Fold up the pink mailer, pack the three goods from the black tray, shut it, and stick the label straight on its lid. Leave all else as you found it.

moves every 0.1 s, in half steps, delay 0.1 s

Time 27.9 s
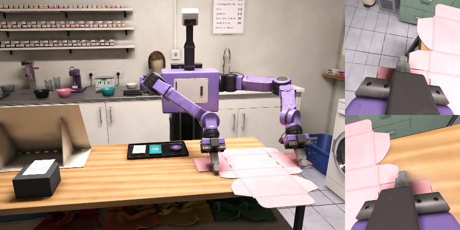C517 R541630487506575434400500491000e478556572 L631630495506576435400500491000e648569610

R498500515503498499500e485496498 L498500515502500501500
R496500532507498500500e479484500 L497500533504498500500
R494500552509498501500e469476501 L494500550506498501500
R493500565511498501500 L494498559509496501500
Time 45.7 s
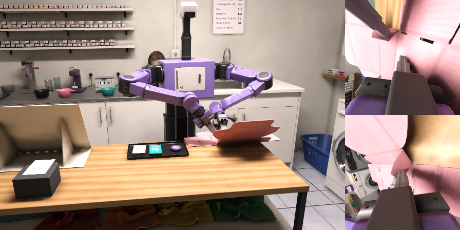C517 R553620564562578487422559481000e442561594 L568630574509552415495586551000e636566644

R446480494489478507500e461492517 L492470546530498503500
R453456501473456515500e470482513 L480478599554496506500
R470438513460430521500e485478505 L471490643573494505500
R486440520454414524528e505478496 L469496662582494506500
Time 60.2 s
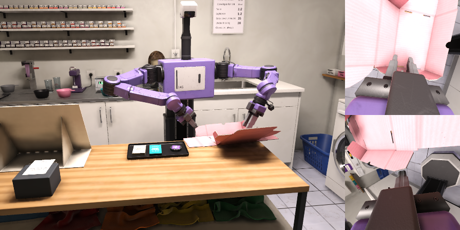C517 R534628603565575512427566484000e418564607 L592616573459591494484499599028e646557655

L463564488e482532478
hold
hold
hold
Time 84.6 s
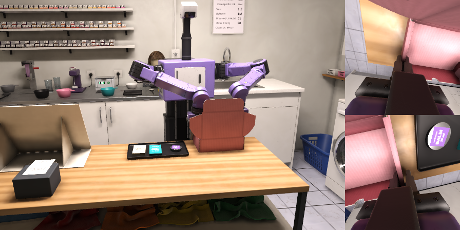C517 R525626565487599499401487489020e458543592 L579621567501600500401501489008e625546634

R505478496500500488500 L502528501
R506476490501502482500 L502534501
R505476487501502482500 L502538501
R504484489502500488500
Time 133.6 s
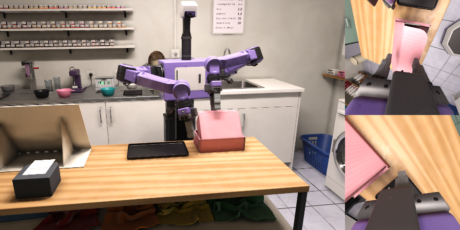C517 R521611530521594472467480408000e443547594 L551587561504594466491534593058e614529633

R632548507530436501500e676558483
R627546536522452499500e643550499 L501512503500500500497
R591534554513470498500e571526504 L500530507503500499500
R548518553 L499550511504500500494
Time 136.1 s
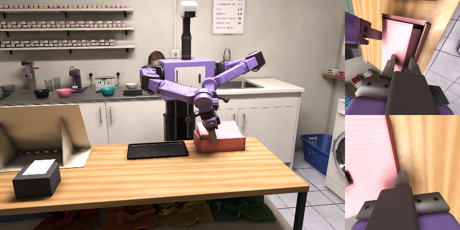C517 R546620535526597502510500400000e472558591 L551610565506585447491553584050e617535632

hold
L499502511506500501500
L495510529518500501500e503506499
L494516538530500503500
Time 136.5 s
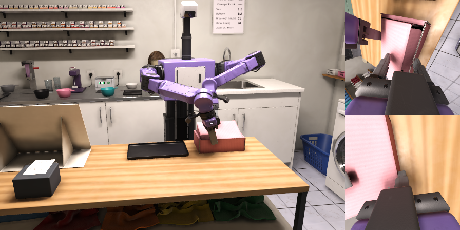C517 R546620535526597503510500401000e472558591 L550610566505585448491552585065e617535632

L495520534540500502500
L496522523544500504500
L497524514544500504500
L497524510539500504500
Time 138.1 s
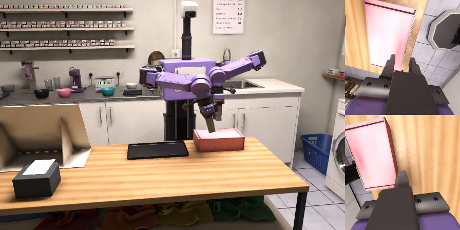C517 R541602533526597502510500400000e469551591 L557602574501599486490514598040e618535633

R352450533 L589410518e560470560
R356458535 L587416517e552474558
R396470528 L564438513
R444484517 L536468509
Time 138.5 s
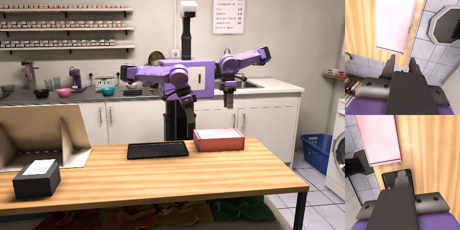C517 R518594537526597502510499400000e445546594 L571587577501599486490514598040e629529643

L512490502
R496502500
hold
hold
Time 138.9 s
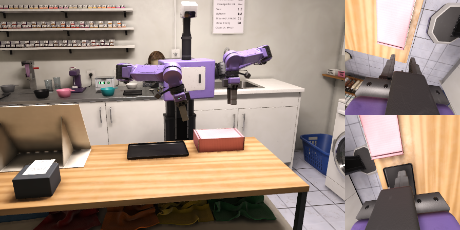C517 R513593539526597502510500401000e439545596 L574585577501599486490514598040e631528646

hold
hold
hold
hold
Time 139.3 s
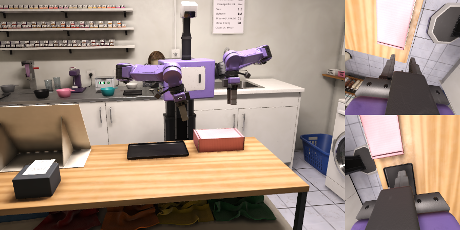C517 R513592539526597503510500400000e439545596 L574584577501599486490514598040e631528646

hold
R500500500 L497504501501500503500
L490508501501502505500e500500500
L481516501502504513500e500500500
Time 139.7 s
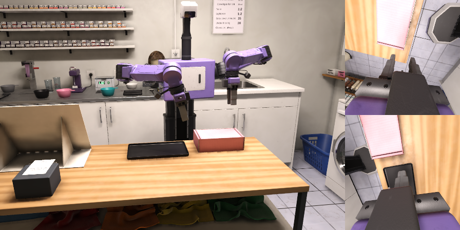C517 R513592539526597503510500400000e439545596 L574585577501599486490514599040e631528646

L470522499502506517500e500498500
L462528499502508524500e500498500
L455532495499510530500e500498500
L449534489498510536500e501498503
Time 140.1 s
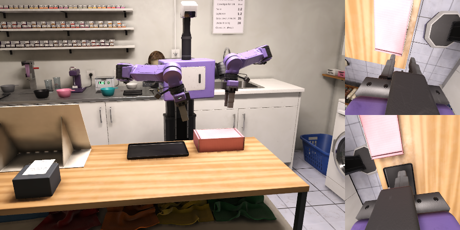C517 R513592539526597503510500400000e439545596 L569589577490599488492512599040e631528646

L445534483493510540500e501500503
L446532474489508544500e501500503
L449528464481506545500e500500500
L458524453475502543500e502498504
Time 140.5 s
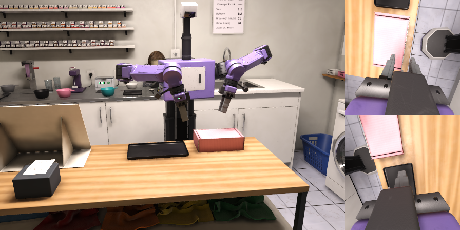C517 R513593539526597503510500400000e439545596 L560594574468594485495514599040e630528646

L469518441466498543500e502498504
L485514429459492539500e502498504
L504508417452486535500e502498504
L528506407447480527500e502498504
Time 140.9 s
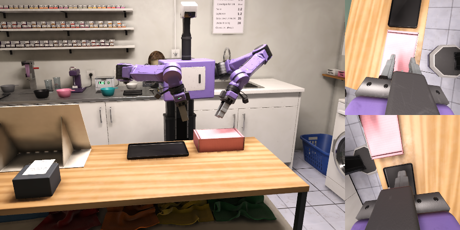C517 R513593539526597503510500400000e439545596 L555597564448579468488530595040e631527646

L553502404443474518500e502498504
L581498403441466510500e502496504
L604494407440460500500e501494505
L627492416439456493500e501494505
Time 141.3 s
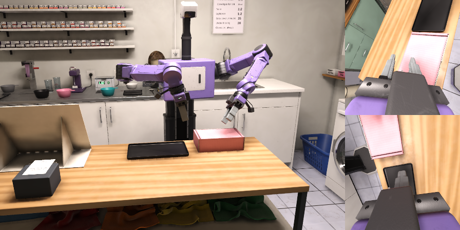C517 R513592539526597503510500400000e439545596 L564598549447559439471555578040e631527646

L646492427443452483500e500494504
L658490441447450476500e501494503
L666486456452448470500e499494502
L667486474459448467500e499494502
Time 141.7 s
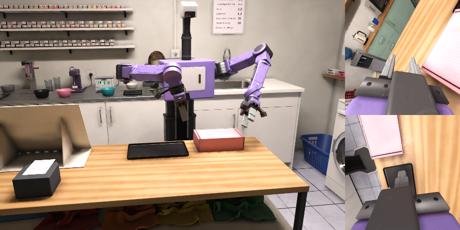C517 R513592539526597503510500400000e439545596 L587596537471539413461579548040e631527647

L664484488464448466500e500494504
L654484501471450467500e497494501
L639484511477454468500e497496501
L620486516482460471500e497496501
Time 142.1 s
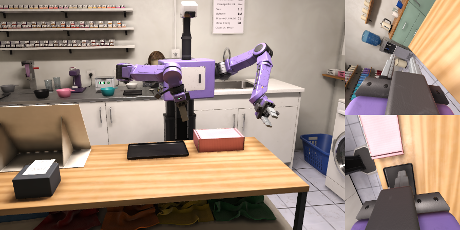C517 R513593539526597503510500400000e439545596 L613594535503523403467592521040e632526648

L600488518486466476500e497496501
L580488518489472480500e498498499
L556490516492480486500
L533494510496488491500
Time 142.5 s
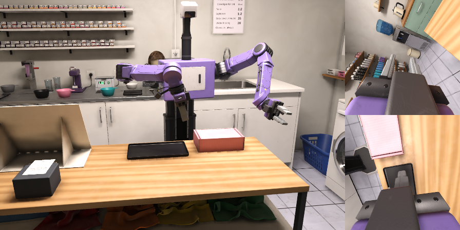C517 R513592539526597503510500400000e439545596 L629592538524513404478597508040e632526648

L515498506498494496500
hold
L500500500
hold
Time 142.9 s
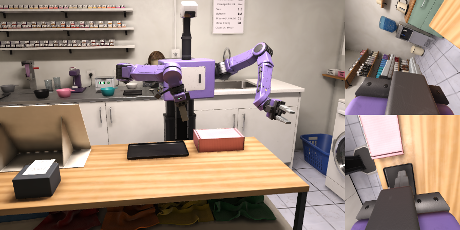C517 R513593539526597503510500400000e439545596 L632592539528511405480598506040e632525648

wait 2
B501500497
B502500490
B504500480
R497500498 L497500498 B506500471
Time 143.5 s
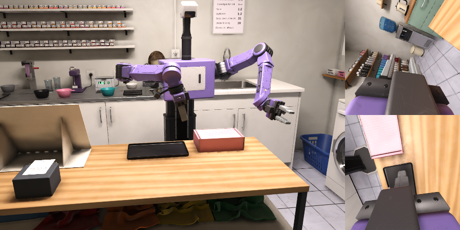C517 R512592539526597502509500400000e438545596 L631592537527511404480598506040e631525647

B508500463
B509500456
R497500501 L498500499 B510500448
L498500499 B512499441
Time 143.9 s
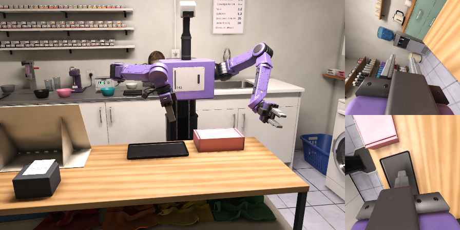C517 R496592537526597500499500400000e429545602 L614592524517511402481598508040e626525632

B513499434
B514499429
L497500498 B515499425
R497500501 L497498501 B516499420
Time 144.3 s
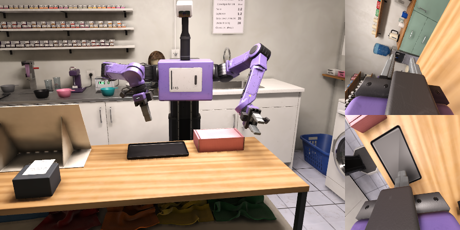C517 R468592539525597495480500402000e414545616 L581592504498511401483598511040e613526608

B517499416
B517498414
B517498413
R499500502 B517498413
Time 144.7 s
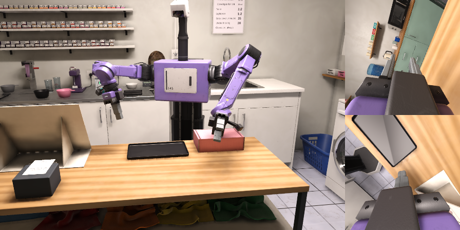C517 R433592549523597489458500409000e399545636 L535592488475511404486598515040e591525582

B517498414
B516498416
B515498419
B515498422
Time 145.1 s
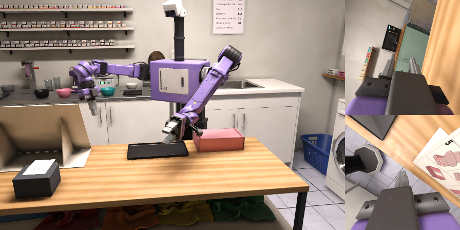C517 R401593567520597484437500423000e389545660 L485592483452511413490598518040e562525561

B514498426
B513498433
B511498440
R503498499 L504498500 B510499446
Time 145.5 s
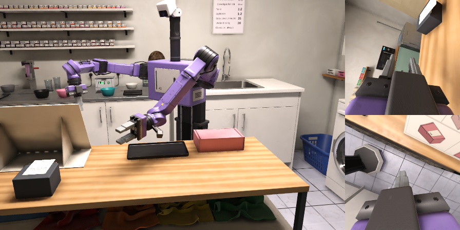C517 R378593589516597480422500438000e386545682 L442592489435511425494598520040e534525549

B509499454
B507499461
R501500498 L503500499 B505499469
B503499478
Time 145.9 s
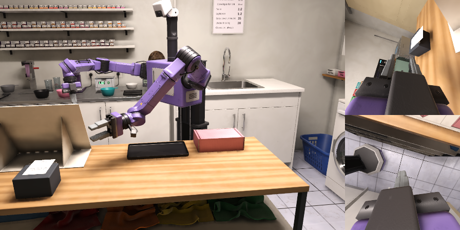C517 R366592605513597478414500449000e386545696 L416591497426511434497598520040e515525544

R504498498 B502499487
L505500499
L504500498
R501500498
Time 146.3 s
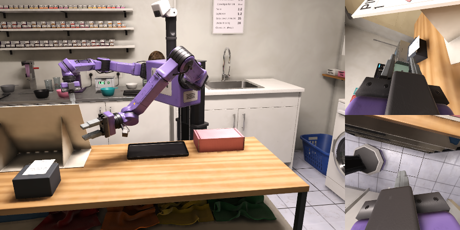C517 R363592610513597477412500452000e386545700 L409592500423511437497598520040e509525544

hold
hold
L477526492 B500500500
L457552482500502500500
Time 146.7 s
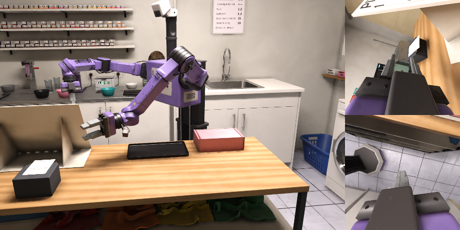C517 R363592610512597477412500452000e386545700 L409592500423511437497598521040e510525544

L438576476
R499500497 L434584471
L433584473
R501498503 L435578477500502500500e443590511
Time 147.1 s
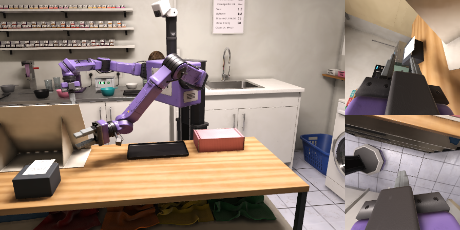C517 R363593610512597477412500452000e386545700 L401601497422511438497598521040e500535544

L453554485
L476530493
R500500500
hold
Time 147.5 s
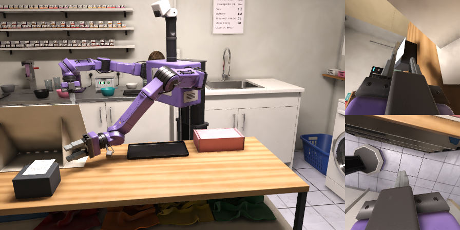C517 R363592610512597477412500452000e386545700 L392611493422511438497598521040e493547545

L500500500
hold
hold
hold
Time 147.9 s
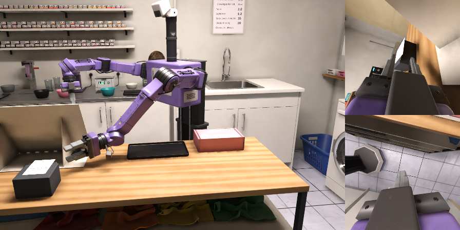C517 R363592610512597477412500452000e386545700 L392612493422511438498598521040e492547545

L466500478
L435500461
L419500449
L429502455
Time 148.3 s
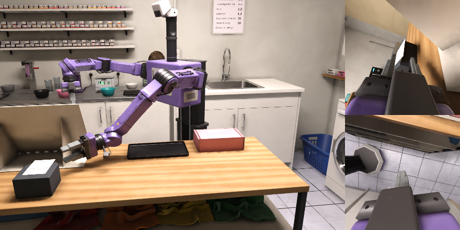C517 R363592610512597477412500452000e386545700 L388612491422511438498598520040e490550547

L458500469
hold
hold
L500498500
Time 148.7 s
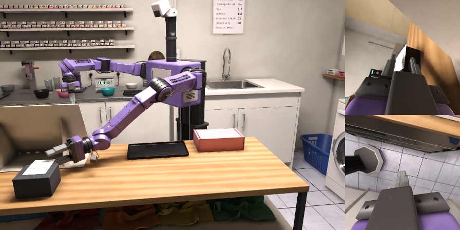C517 R363593610512597477412500452000e386545700 L379612484422511439498598521040e484560551

hold
L498500499501500498460
L500500500
hold
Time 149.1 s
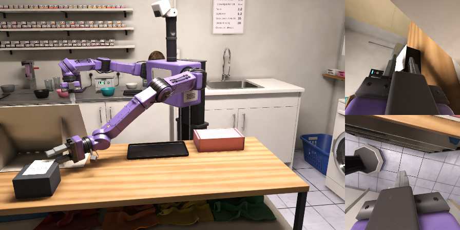C517 R363592610512597477412500452000e386545700 L379612484422511438498598521019e484560551

L502502501500500500500
hold
hold
hold
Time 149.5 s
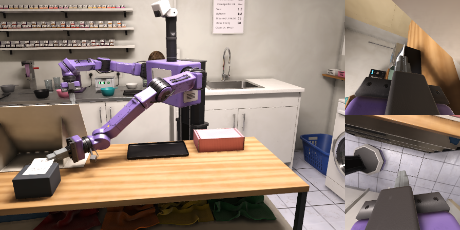C517 R363592610512597477412500452000e386545700 L379612484422511439498598521000e484559551

L501484503
L500466507498500499500
L505438512485500498500e510450490
L513424517471500497500
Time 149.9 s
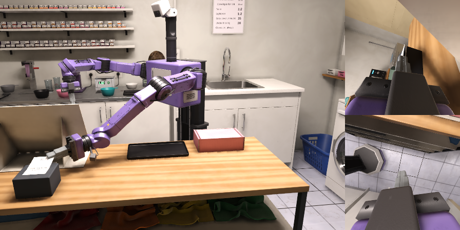C517 R363593609513597477412500452000e386545700 L379609484422511438498598520000e484558550

L543422522469500498500
L573436526476500498500
L600450530
L614456535e578402476
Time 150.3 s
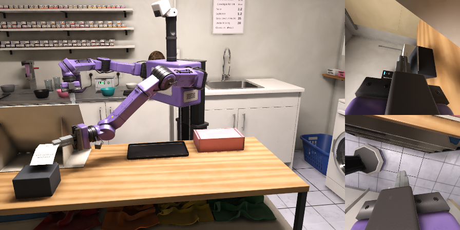C517 R363593610513597477412500452000e386545700 L386597489422503437500600505000e488546548

L619458543e585410480
L618458547e590420484
L616458548e590424492
L608460545e587434497
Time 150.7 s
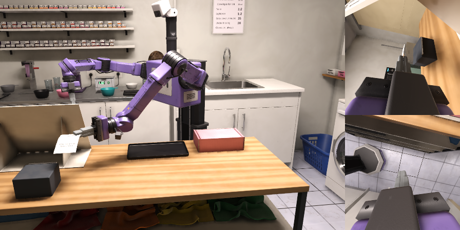C517 R363592610513597477412500452000e386545700 L405590496422502437500600504000e502530545

L577472535e563456499
hold
hold
L501500498
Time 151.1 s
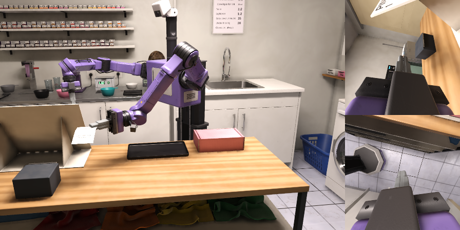C517 R363592610512597477412500452000e386545700 L418586501422502437500600504000e513521545

hold
hold
hold
hold
